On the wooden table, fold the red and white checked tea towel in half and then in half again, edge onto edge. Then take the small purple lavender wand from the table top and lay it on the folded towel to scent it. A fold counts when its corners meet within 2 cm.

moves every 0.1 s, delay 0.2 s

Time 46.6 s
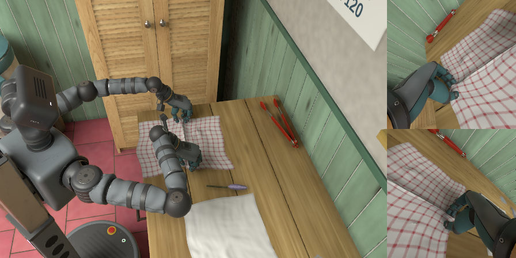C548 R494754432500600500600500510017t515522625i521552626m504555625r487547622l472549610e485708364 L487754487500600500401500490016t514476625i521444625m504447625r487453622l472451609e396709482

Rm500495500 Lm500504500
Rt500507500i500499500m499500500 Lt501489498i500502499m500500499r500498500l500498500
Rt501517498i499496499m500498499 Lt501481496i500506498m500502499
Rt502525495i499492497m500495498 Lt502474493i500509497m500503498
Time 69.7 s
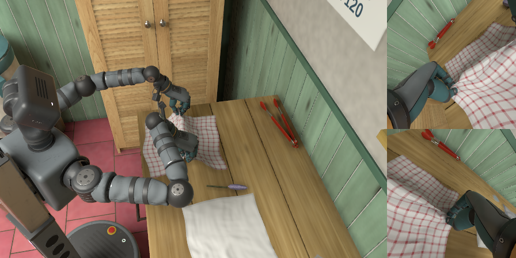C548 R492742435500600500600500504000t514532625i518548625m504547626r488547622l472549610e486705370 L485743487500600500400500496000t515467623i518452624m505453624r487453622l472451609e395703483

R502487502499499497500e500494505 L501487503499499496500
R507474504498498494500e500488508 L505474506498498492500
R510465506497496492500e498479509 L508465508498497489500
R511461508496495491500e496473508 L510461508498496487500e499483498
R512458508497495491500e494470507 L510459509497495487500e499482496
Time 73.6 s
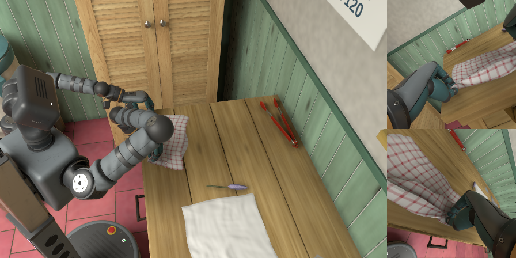C548 R460751439502598478600498499000t514532625i518548624m505547626r488547622l472549610e473675405 L452752494547587485412545485000t516466624i518452625m505453624r487453622l472451609e342713504

R508484499500498498500 L508483500500499500500
R511477499500498498500 L512477500500498499500
R513473499499497497500 L513473500500498498500
R515470500499496496500 L515470501501498498500
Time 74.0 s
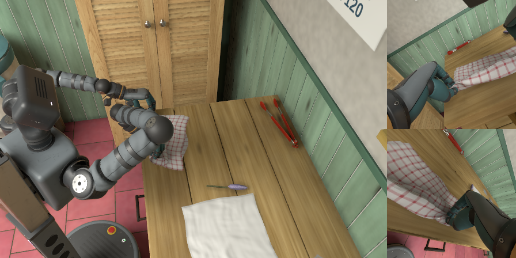C548 R463745440505598479600495502000t514532625i518548624m505547626r488547622l472549610e473673401 L455745494549586485413546484000t516466624i518452625m505453624r487453622l472451609e344711505

R516469500500496496500e497490482 L517468502501498498500
R518468500500496496500 L518467501500498498500
R519468501500496495500 L519468501500497498500
R519469501500496495500 L520469502500497498500
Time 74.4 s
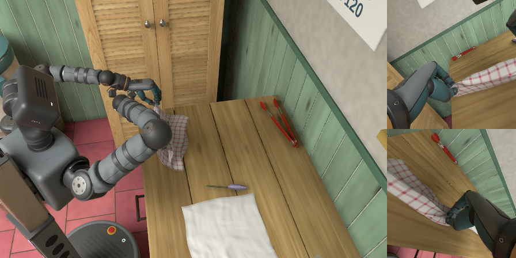C548 R471731441512597479599489507000t514532625i518548624m505547626r488547622l472549610e472668392 L463732495552585487415549481000t516466624i518452625m505453624r487453622l472451609e351705504

R520471501500496495500 L520470503501497498500e522483495
R523473502500495494500 L523472503501497497500
R526475502500494493500 L526475503501496497500
R528477502501494493500 L528477503500496497500
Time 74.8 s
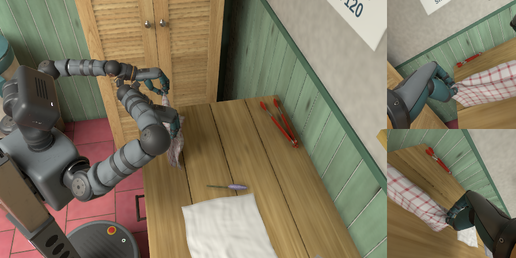C548 R481718442521596481597481514000t514532625i518548625m505547626r488547622l472549610e471667386 L473718496555583490418553478000t516466624i518452625m505453624r487453622l472451609e360699502

R529479502501494492500 L529479504500496497500
R529484502501494492500e502502489 L528484504501496497500
R528488503501494493500 L528487504501496496500
R526491502501494493500 L526491504501496496500
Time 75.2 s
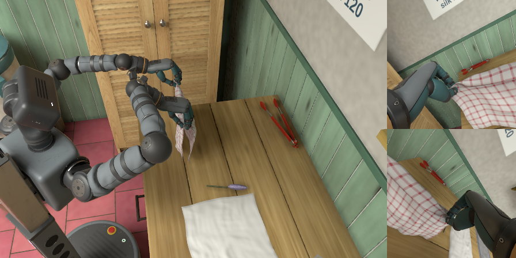C548 R495709444533593484593471522000t514532625i518548625m505547626r488547622l472549610e472667380 L486709498559580494421556474000t516466624i518452625m505453624r487453622l472451609e372696498

R525494502501494493500 L524495504501496497500
R522497502501495494500 L522497504501496497500
R520499502501495494500 L519499503501497497500
R517500501502496495500e510515495 L516500503501497498500
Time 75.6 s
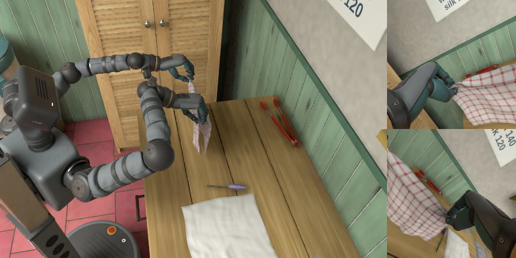C548 R506705445543590489588462529000t514532625i518548625m505547626r488547622l472549610e474670376 L498706500563577498426560470000t516466624i518452625m505453624r487453622l472451609e384696492

R514501501501497496500 L513501503501497498500
R512501501501497497500 L510502502
R508501500501497498500 L507502502500499499500
R504501499500499498500
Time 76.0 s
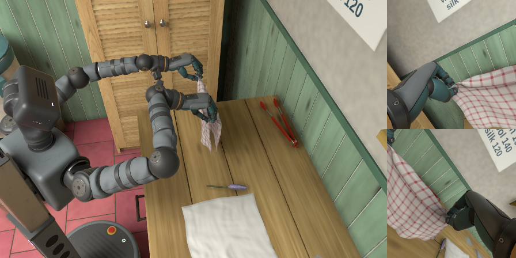C548 R514705447548587493584456533000t514533625i518548625m505547626r488547622l472549610e477675374 L506705501566575500428562469000t516466624i518452625m505452624r487453622l472451609e391697486

L498501500
L497501500
hold
hold
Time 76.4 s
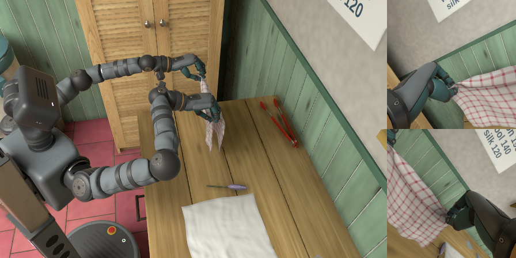C548 R515705447550586494583455534000t514533625i518548625m505547626r488547622l472549610e478675373 L507705501566575501429563468000t516466624i518452625m505452625r487453622l472451609e392697485

hold
hold
hold
hold
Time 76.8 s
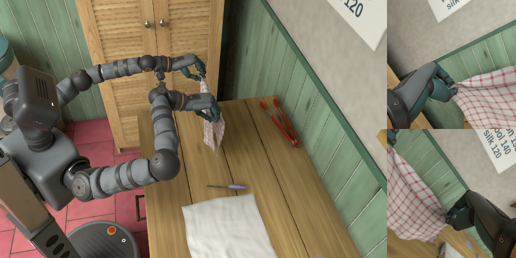C548 R515705447550586494583455534000t514533625i518548625m505547626r488547622l472549610e478675373 L507706501566575501429563468000t516466624i518452625m505452625r487453622l472451609e392697485

hold
hold
hold
hold
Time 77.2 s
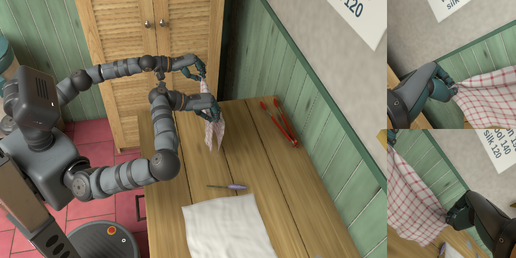C548 R515705447550586494583455534000t514533625i518548625m505547626r488547622l472549610e478675373 L507706501566575501429563468000t516466624i518452625m505452625r487453622l472451609e392697485

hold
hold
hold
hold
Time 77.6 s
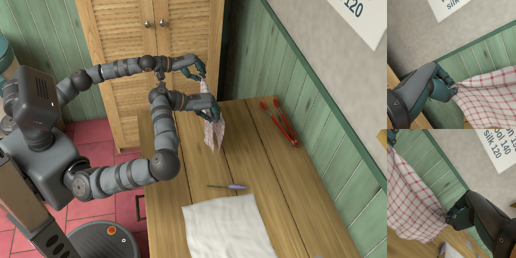C548 R515705447550586494583455534000t514533625i518548625m505547626r488547622l472549610e478675373 L507706501566575501429563468000t516466624i518452625m505452625r487453622l472451609e392697485

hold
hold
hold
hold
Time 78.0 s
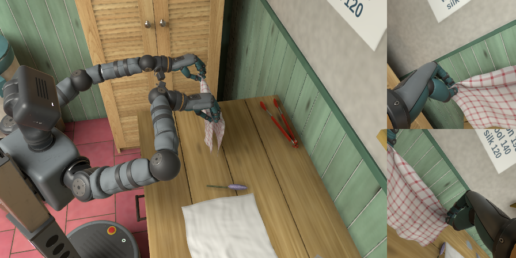C548 R515705447550586494583455534000t514533625i518548625m505547626r488547622l472549610e478675373 L507706501566575501429563468000t516466624i518452625m505452625r487453622l472451609e392697485

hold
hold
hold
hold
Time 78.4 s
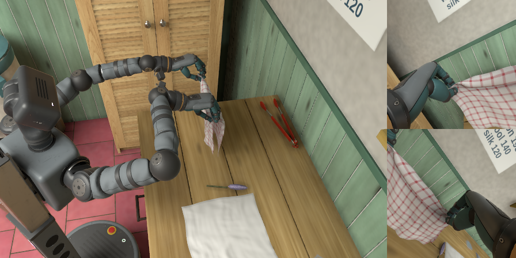C548 R515705447550586494583455534000t514533625i518548625m505547626r488547622l472549610e478675373 L507706501566575501429563468000t516466624i518452625m505452625r487453622l472451609e392697485

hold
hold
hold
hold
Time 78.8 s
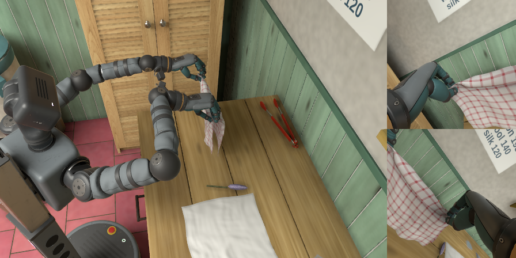C548 R515705447550586494583455534000t514533625i518548625m505547626r488547622l472549610e478675373 L507706501566575501429563468000t516466624i518452625m505452625r487453622l472451609e392697485

R497507499500500501500 L495507500
R494514499 L492514500
R491519498499502502500 L489519499500501501500
R488520497499503503500 L485521499500501502500
R483520497499503504500 L481521498500502502500e484506514
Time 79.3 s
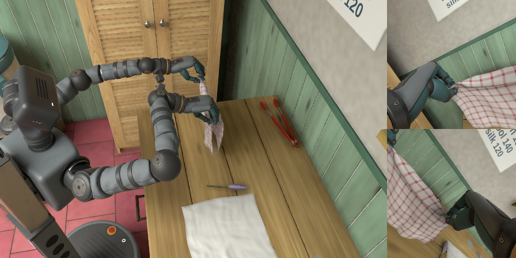C548 R513710446548587493584456533000t514533625i518548625m505547626r488547622l472549610e478676374 L505710501566575500429563469000t516466624i518452625m505452624r487453622l472451609e390699488

R479519497498504505500 L477520497500502502500e481505515
R477518496498504505500 L474519497499502503500
R476518496498504505500 L474519497499503504500
R475518496499505506500 L474518497499503504500
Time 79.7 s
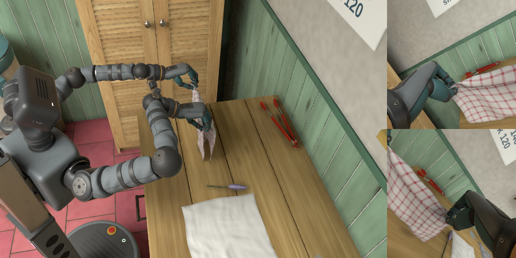C548 R505718445542590489588462529000t514533625i518548625m505547626r488547622l472549610e478677378 L497718500564577498426561470000t516466624i518452625m505452624r487453622l472451609e381702494

R475517496499505506500e498496514 L473519497499503503500
R475517495498505506500 L473518497500503503500
R475516495498505506500 L474518496500503504500
R476517496499505506500 L474518496499503504500
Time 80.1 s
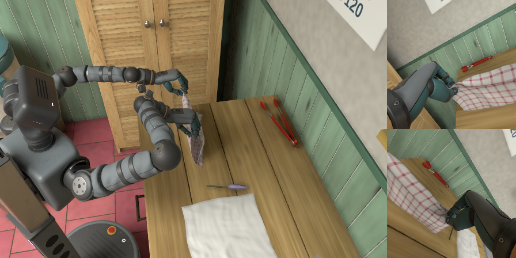C548 R495725444534593485593470523000t514532625i518548625m505547626r488547622l472549610e478675383 L487725498561579495422557474000t516466624i518452625m505453624r487453622l472451609e372705499

R476518496499505506500 L474518497499503503500
R475518496499505506500 L474518497500503503500
R475517495499505506500 L474518497500503503500
R476517495499504506500e494495514 L475518496499503503500
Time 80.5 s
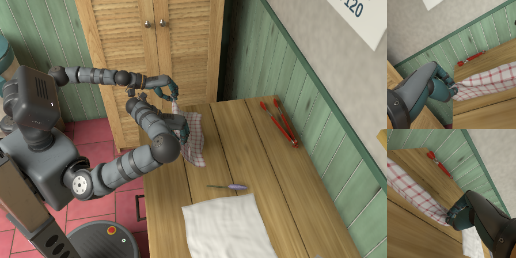C548 R485732443525595482596478516000t514532625i518548625m505547626r488547622l472549610e478676389 L476732497557582492419554477000t516466624i518452625m505453624r487453622l472451609e362707503

R476518495499504506500e493493514 L475519496499503504500m500505498
R477518495499505506500e496499515 L476518496500503504500
R478518495499505506500e499503515 L477517496500503503500
R480517495499504506500 L479517497500503503500
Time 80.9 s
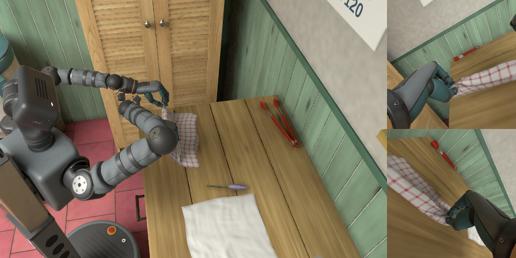C548 R475740441516597480598486509000t514532625i518548625m505547626r488547622l472549610e475674395 L466740495553584489416550480000t516466624i518452625m505453625r487453622l472451609e354709504

R481516496499503505500 L481516497
R483514496499503504500 L482515497499502502500
R484513496500503504500 L483514497499502503500
R486512496500503504500 L486512497500502502500
